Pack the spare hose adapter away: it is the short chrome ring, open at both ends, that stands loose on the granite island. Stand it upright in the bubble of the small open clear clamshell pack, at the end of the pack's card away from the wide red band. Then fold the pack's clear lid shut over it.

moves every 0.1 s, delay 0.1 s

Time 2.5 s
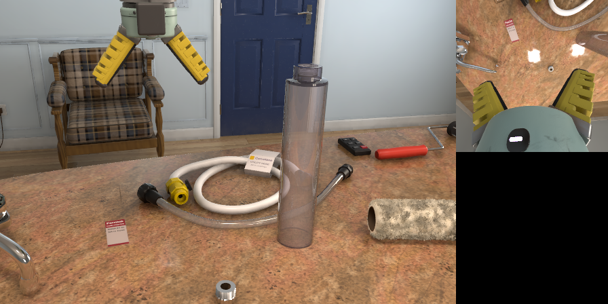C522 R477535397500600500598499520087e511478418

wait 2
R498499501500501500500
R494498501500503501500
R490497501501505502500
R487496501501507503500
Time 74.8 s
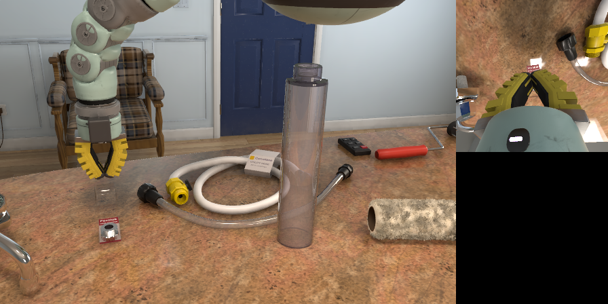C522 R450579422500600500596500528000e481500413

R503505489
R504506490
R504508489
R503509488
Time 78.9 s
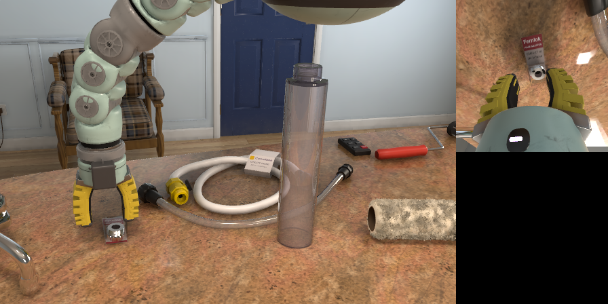C522 R455590404500600500596500529049e483506401

hold
R504500502495499498492
R508501503490497496500
R507505504488496496500
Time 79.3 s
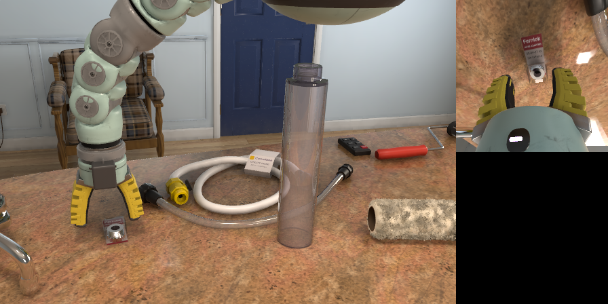C522 R456590404501600497596500529058e483506403

R504509501488496496500
R502512500492497497500
R501511500
R501508499
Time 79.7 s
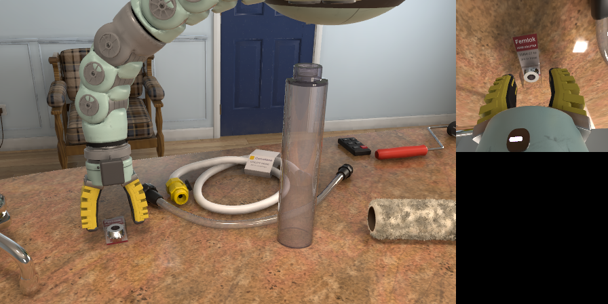C522 R458593405507598482594500534051e482511410

R500504500
R500502500
hold
hold
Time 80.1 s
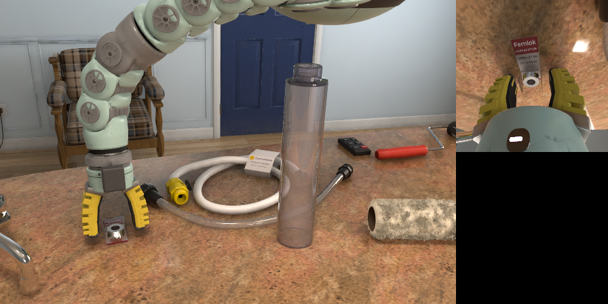C522 R458595405507598482594500534051e482514410

hold
R500500500500500500479
hold
hold
hold
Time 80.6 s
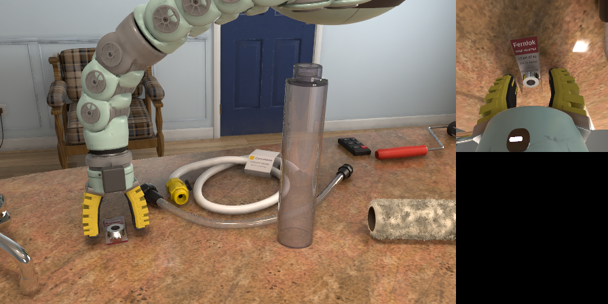C522 R458596405507598482594500534048e483514410

hold
hold
hold
hold
R500500500502500501497
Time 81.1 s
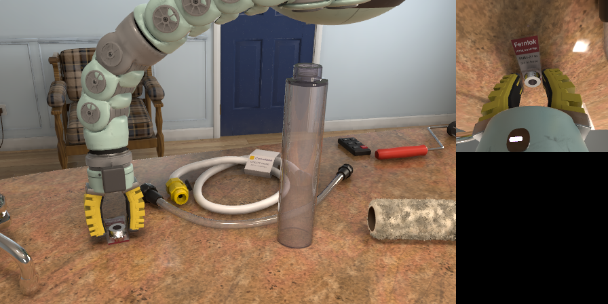C522 R458596405507598482594500534033e483514410

R500499499504500502497
R501498498508500504500
R501497497512501506497
R503497495514500507500
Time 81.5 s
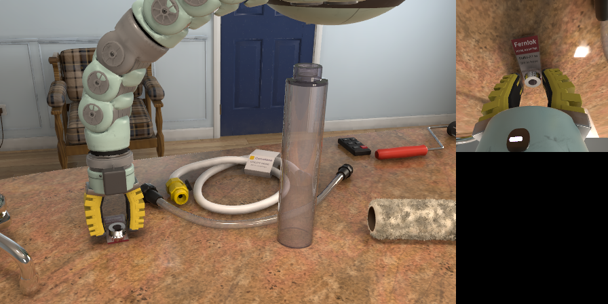C522 R458595405503599490594501534033e483511407

R502497494515500508500
R502498494516500508500e519501465
R503499495517500508500e523508463
R503499497516500508500
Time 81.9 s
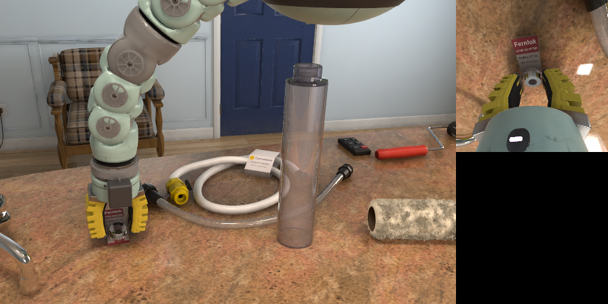C522 R459594402492599511594504535033e487508396

R502500497514500507500
R501500497511500505500
R500499498507500504500
R500499499504500502500
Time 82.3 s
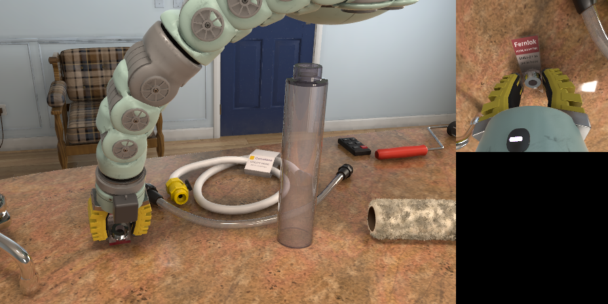C522 R460593401484594529593505536033e495512384

hold
hold
hold
hold
R498500501502501497500
